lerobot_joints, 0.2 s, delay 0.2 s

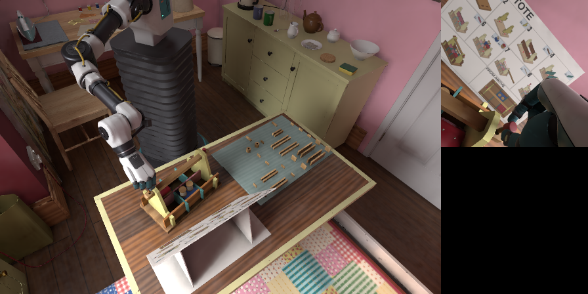R joints -11 80 71 77 -38 6, 382 -731 214, 0 -6 -100, 93 -37 2, 4, tips 17 33 124, 16 58 125, 7 45 63, -10 43 56, -22 42 51. Torso joints 410. Base. Camera 773 -1116 966, -23 63 -74, 93 37 3
{"j1.pos": -11.1, "j2.pos": 80.0, "j3.pos": 71.3, "j4.pos": 77.0, "j5.pos": -37.8, "j6.pos": 5.6, "grip.pos": 4, "thumb_x.pos": 16.5, "thumb_y.pos": 32.5, "thumb_z.pos": 124.1, "index_x.pos": 16.1, "index_y.pos": 57.6, "index_z.pos": 125.5, "middle_x.pos": 6.6, "middle_y.pos": 44.7, "middle_z.pos": 63.2, "ring_x.pos": -10.4, "ring_y.pos": 42.9, "ring_z.pos": 55.5, "little_x.pos": -21.9, "little_y.pos": 41.6, "little_z.pos": 51.0, "t1.pos": 410.3, "forward.pos": 0.0, "left.pos": 0.0, "turn_left.pos": 0.0}

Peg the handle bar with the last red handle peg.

{"j1.pos": -12.2, "j2.pos": 80.3, "j3.pos": 71.6, "j4.pos": 76.7, "j5.pos": -36.6, "j6.pos": 6.3, "grip.pos": 0, "thumb_x.pos": 16.5, "thumb_y.pos": 43.5, "thumb_z.pos": 121.1, "index_x.pos": 17.8, "index_y.pos": 46.4, "index_z.pos": 121.6, "middle_x.pos": 6.6, "middle_y.pos": 44.7, "middle_z.pos": 63.2, "ring_x.pos": -10.6, "ring_y.pos": 43.2, "ring_z.pos": 55.2, "little_x.pos": -21.2, "little_y.pos": 40.8, "little_z.pos": 51.7, "t1.pos": 410.3, "forward.pos": 0.0, "left.pos": 0.0, "turn_left.pos": 0.0}
